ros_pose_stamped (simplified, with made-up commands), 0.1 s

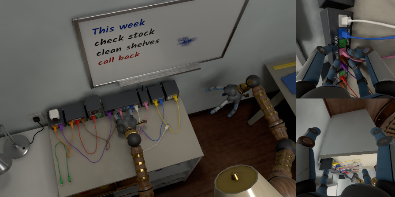R 744 -405 94, 9 49 -86, -59 73 36, 195, tips 0 -110 179, 109 0 179, 0 109 179, -109 0 179. L 846 222 55, 84 5 -54, -34 -73 -59, 46, tips 0 26 179, 44 -5 185, 4 -40 184, -26 1 179. Base. Camera 66 357 1755, 44 -17 -88, -29 -96 4
right_pose: {position: {x: 0.7440, y: -0.4049, z: 0.0939}, orientation: {x: -0.289, y: 0.921, z: 0.231, w: 0.120}}
right_gripper: {position: 0.1954}
right_thumb: {thumb_x: 0.0000, thumb_y: -0.1096, thumb_z: 0.1789}
right_index: {index_x: 0.1094, index_y: 0.0000, index_z: 0.1790}
right_middle: {middle_x: 0.0000, middle_y: 0.1094, middle_z: 0.1790}
right_ring: {ring_x: -0.1094, ring_y: 0.0000, ring_z: 0.1790}
left_pose: {position: {x: 0.8465, y: 0.2219, z: 0.0554}, orientation: {x: -0.822, y: 0.311, z: -0.436, w: 0.195}}
left_gripper: {position: 0.0460}
left_thumb: {thumb_x: 0.0000, thumb_y: 0.0260, thumb_z: 0.1789}
left_index: {index_x: 0.0442, index_y: -0.0045, index_z: 0.1853}
left_middle: {middle_x: 0.0037, middle_y: -0.0396, middle_z: 0.1842}
left_ring: {ring_x: -0.0261, ring_y: 0.0006, ring_z: 0.1793}
base: {forward: 0.0000, left: 0.0000, turn_left: 0.000}

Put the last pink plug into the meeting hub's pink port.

right_pose: {position: {x: 0.7436, y: -0.4047, z: 0.0943}, orientation: {x: -0.289, y: 0.921, z: 0.230, w: 0.120}}
left_pose: {position: {x: 0.8371, y: 0.2246, z: 0.0455}, orientation: {x: -0.800, y: 0.323, z: -0.465, w: 0.197}}
left_gripper: {position: 0.0270}
left_thumb: {thumb_x: 0.0000, thumb_y: 0.0220, thumb_z: 0.1769}
left_index: {index_x: 0.0222, index_y: -0.0005, index_z: 0.1773}
left_middle: {middle_x: 0.0007, middle_y: -0.0216, middle_z: 0.1762}
left_ring: {ring_x: -0.0202, ring_y: -0.0004, ring_z: 0.1763}
